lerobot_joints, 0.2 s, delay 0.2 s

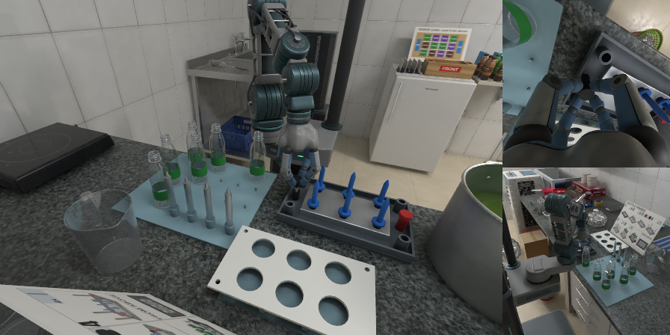R joints 10 -50 -19 146 -1 44 -31, 403 127 81, 11 12 -99, 31 94 15, 23, tips 0 -21 157, 21 0 157, 0 21 157, -20 0 157. Torso joints 542. Base. Camera 978 228 484, -77 -32 -55, -39 92 1
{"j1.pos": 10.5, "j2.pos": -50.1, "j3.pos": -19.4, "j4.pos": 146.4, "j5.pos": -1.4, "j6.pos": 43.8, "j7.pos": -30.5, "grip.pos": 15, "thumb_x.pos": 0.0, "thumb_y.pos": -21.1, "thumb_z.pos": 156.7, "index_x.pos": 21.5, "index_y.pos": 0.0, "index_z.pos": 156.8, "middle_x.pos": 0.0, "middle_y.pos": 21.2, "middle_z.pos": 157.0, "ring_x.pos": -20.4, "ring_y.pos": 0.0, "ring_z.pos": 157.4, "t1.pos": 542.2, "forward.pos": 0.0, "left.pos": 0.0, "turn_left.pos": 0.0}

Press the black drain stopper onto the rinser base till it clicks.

{"j1.pos": 12.8, "j2.pos": -53.8, "j3.pos": -16.1, "j4.pos": 145.2, "j5.pos": -1.0, "j6.pos": 41.6, "j7.pos": -29.5, "grip.pos": 5, "thumb_x.pos": 0.0, "thumb_y.pos": -5.1, "thumb_z.pos": 149.2, "index_x.pos": -4.2, "index_y.pos": 0.0, "index_z.pos": 142.2, "middle_x.pos": 0.0, "middle_y.pos": -3.9, "middle_z.pos": 142.9, "ring_x.pos": 6.5, "ring_y.pos": 0.0, "ring_z.pos": 142.6, "t1.pos": 541.5, "forward.pos": 0.0, "left.pos": 0.0, "turn_left.pos": 0.0}
